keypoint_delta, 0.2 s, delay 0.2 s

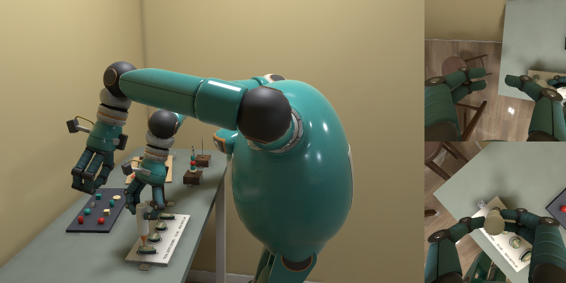R -181 462 871, -26 94 -21, -70 -3 72, 22, tips 0 -23 129, 12 16 131, -12 17 131. L -251 332 737, -31 94 -16, 14 22 97, 29, tips 0 24 129, 12 -22 131, -12 -22 130. Base. Camera 577, 0 30 95, 100 1 0

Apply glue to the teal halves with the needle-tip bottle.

R507501500489499510509500488t500503499i500499499m500497499 L500500500501500505499498496t500500500i500500500m500500500
